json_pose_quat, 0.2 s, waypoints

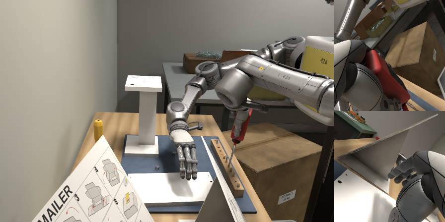R 612 192 66, 1 47 -88, 0 88 47, 99, tips 9 -7 132, 25 109 135, 7 108 136, -11 109 131. L 449 160 208, -9 -24 -97, 50 83 -25, 35, tips 14 -24 133, 25 -76 135, 4 -76 135, -11 -47 60. Base. Camera 805 1023 590, -13 -93 -35, -99 12 6
{"right": {"position": [0.612, 0.192, 0.066], "rotation": [0.003, -0.002, 0.970, 0.243], "gripper": 0.099, "thumb": [0.009, -0.007, 0.132], "index": [0.025, 0.109, 0.135], "middle": [0.007, 0.108, 0.136], "ring": [-0.011, 0.109, 0.131]}, "left": {"position": [0.449, 0.160, 0.208], "rotation": [0.013, -0.265, -0.956, 0.127], "gripper": 0.035, "thumb": [0.014, -0.024, 0.133], "index": [0.025, -0.076, 0.135], "middle": [0.004, -0.076, 0.135], "ring": [-0.011, -0.047, 0.060]}, "base": [0.000, 0.000, 0.000]}

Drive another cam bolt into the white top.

{"right": {"position": [0.611, 0.193, 0.054], "rotation": [0.001, -0.002, 0.966, 0.259], "gripper": 0.104, "thumb": [0.007, -0.018, 0.129]}, "left": {"position": [0.450, 0.159, 0.203], "gripper": 0.021, "thumb": [0.025, -0.071, 0.112], "index": [0.023, -0.051, 0.127], "middle": [0.005, -0.050, 0.124]}}
